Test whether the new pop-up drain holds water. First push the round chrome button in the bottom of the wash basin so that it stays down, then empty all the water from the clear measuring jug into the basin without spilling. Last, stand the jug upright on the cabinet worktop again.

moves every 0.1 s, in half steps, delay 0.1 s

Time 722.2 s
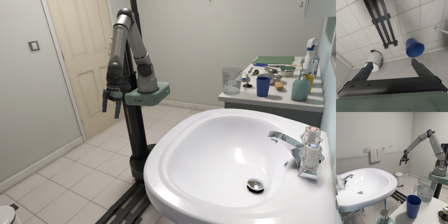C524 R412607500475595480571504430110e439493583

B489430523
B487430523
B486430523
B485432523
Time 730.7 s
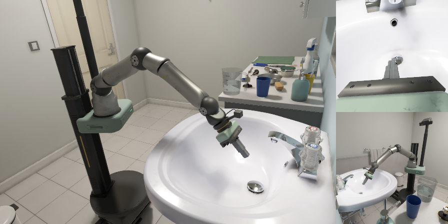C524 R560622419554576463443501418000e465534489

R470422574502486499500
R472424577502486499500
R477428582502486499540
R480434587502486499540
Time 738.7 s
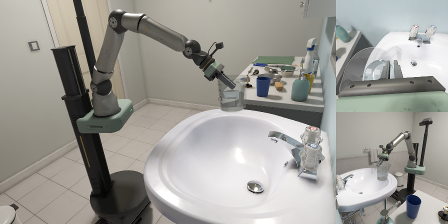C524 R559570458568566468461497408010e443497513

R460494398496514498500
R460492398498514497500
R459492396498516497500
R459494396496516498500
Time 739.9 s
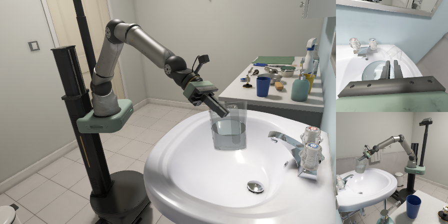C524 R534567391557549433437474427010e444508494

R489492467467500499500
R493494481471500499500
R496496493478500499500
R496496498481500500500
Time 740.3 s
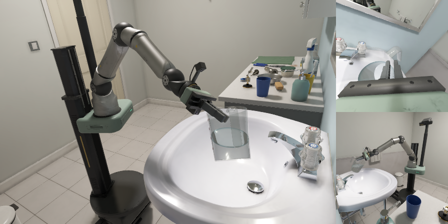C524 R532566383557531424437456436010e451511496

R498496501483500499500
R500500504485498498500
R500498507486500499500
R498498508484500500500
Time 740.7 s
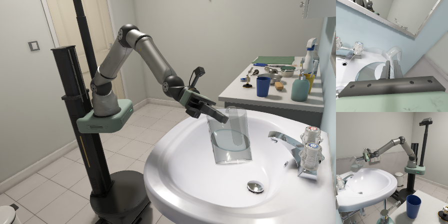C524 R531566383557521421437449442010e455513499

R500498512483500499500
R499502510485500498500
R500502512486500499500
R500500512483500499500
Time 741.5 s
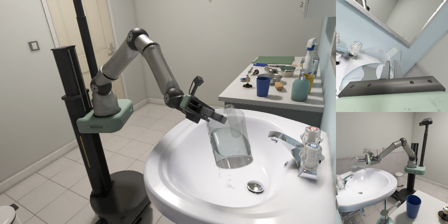C524 R531568387557502418438436456010e464518504

R501504513483500499500
R498504513484500500500
R499504514484500500500e521520511
R501502513485500498500
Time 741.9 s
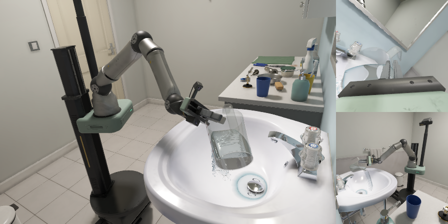C524 R531569390557492418438430464010e467522506

R501502513485500498500
R499502514483500499500
R500500516481500500500
R500498516481500500500
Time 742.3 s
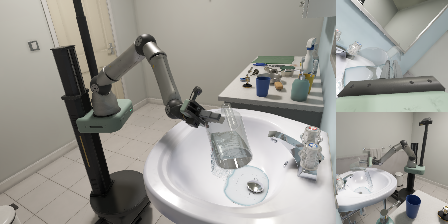C524 R531570394557482420438427472010e471526508

R500494519481500500500
R501494521483500499500
R500492519481500500500
R499490517481500500500
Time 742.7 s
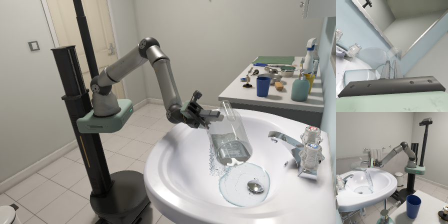C524 R531570398557472423438424482010e474530509

R500490519481500500500
R501486521481500500500
R501482521479500501500
R500476523477500500500
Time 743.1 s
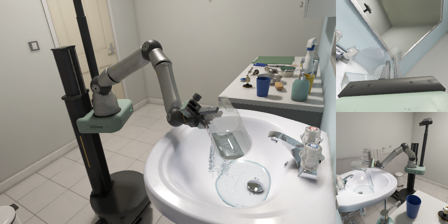C524 R531567402557461427438422493010e477533511

R501476525477500500500
R502478522481500500500
R501482513486500499500
R499490505
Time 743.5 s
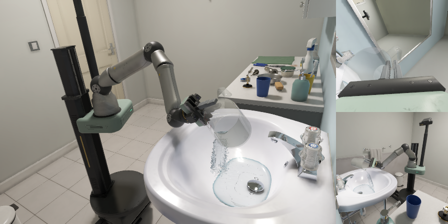C524 R532562407557451435439421506009e478535513

hold
hold
hold
hold
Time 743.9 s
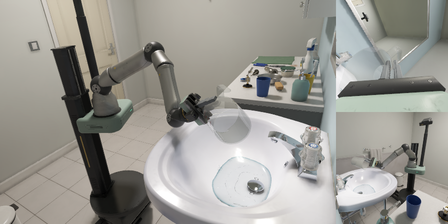C524 R531561408557449436439422508009e479535513

R503500498507498500500
R507500496514494501500
R509500495522492501500
R509502492527492502500
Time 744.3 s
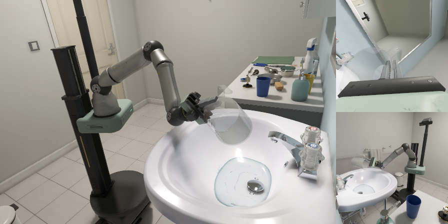C524 R532561407559452434439421502009e478533514

R512502488532490502500
R512504486534488503500
R516504492534488503500
R519502505534488506500
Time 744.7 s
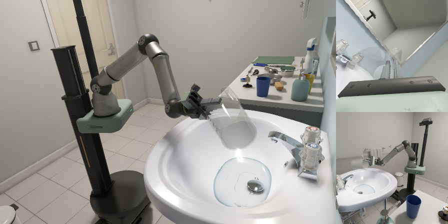C524 R535562405565470430441422479009e472524513

R521500523534488506500
R521498543532488507500
R528496570531490509500
R531492591529490510500
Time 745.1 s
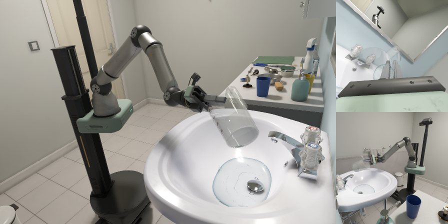C524 R539563410572491431447429454009e465514515

R533490602526488512500
R534492603525488511500
R534494603525490511500
R535496605525490511500
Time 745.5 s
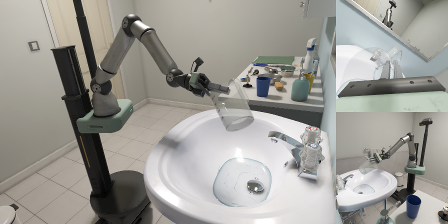C524 R546561431577512437457437435009e455502525

R536496602525488511500
R538498603528488511500
R538500603528490511500
R539502605525490511500
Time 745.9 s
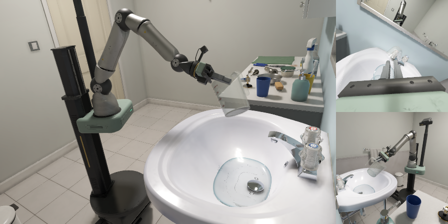C524 R555561454580531448468448420009e447496531

R539502605525488511500
R538504603526488512500
R540506602526490512500
R541510604527490510500
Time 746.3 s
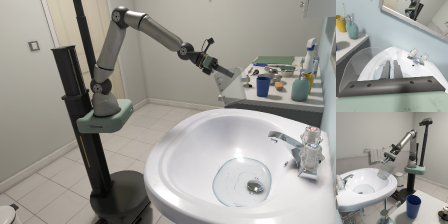C524 R563562477580547463479463409009e443493533

R541512604527488510500
R540512602526488512500
R543514603526490512500
R543514603525490511500
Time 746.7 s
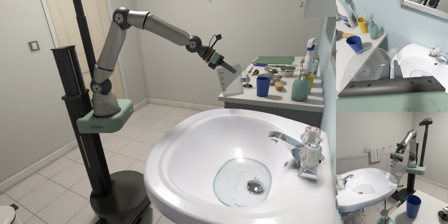C524 R573564500577560480490481402009e446495532

R542518601525490511500
R539520600524490509500
R536524595520492507500
R532528588515494505500
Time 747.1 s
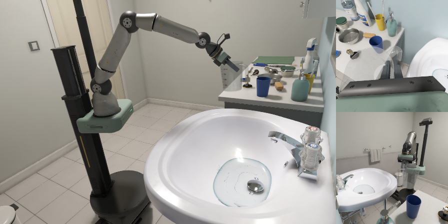C524 R582568522573569498498499400009e453500532

R529534580508496502500
R525538573
R519536559
R514530543
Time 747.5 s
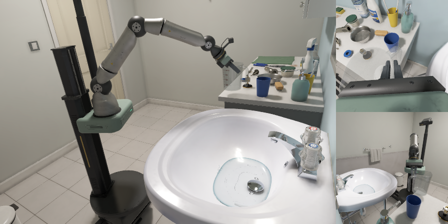C524 R589576541571570505500506400009e461506537

R508528525503500501500
R503524512
R500522504
R499520503
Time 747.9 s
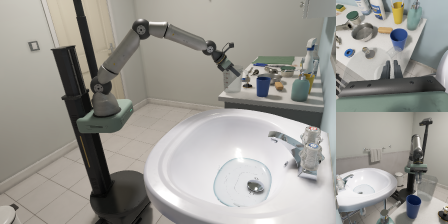C524 R591583547571570505500507400009e465509541

R500512500
hold
R499500498
hold
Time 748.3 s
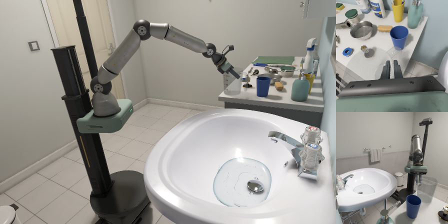C524 R591585547571570505500507400009e465510541

R500500500500500500531
hold
hold
hold
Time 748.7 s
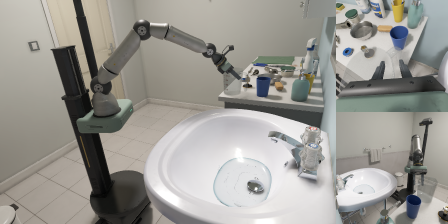C524 R591585547571570505500507400040e465510541

R497498499
R487488498
R473474498
R461456498
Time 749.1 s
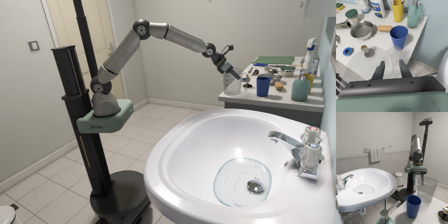C524 R590584547571570505500507400040e464509541

R453446495500500500540
R446438495500500500540
R441436495501500502540
R443442494499500503529
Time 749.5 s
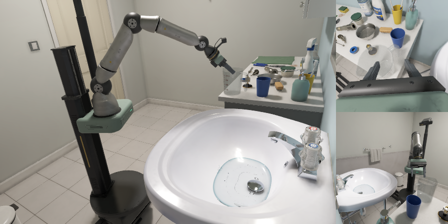C524 R580573546571570505500507400081e453500540

R450450495
R462462499
R476474498
R487488498
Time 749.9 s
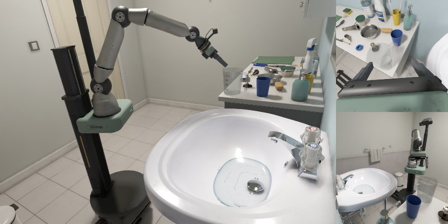C524 R569562546571571505500507400110e441492540

hold
hold
hold
hold
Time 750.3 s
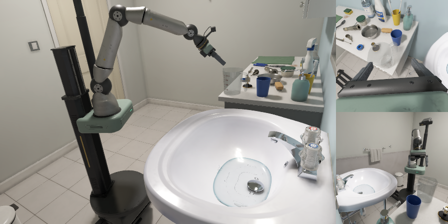C524 R567560545570571505500507400110e439491540

hold
hold
hold
hold
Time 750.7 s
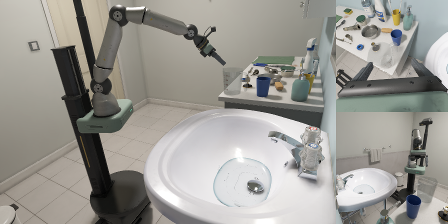C524 R567560545570571505500507400110e439491540

hold
hold
hold
hold
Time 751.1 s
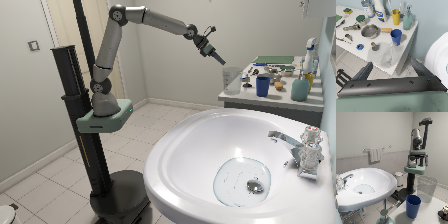C524 R567560545570571505500507400110e439491540

hold
hold
hold
hold
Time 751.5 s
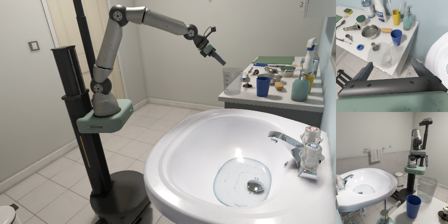C524 R567560545570571505500507400110e439491540

hold
hold
hold
hold
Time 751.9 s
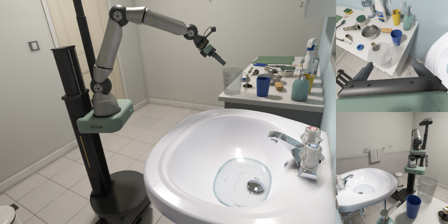C524 R567560545570571505500507400110e439491540

done
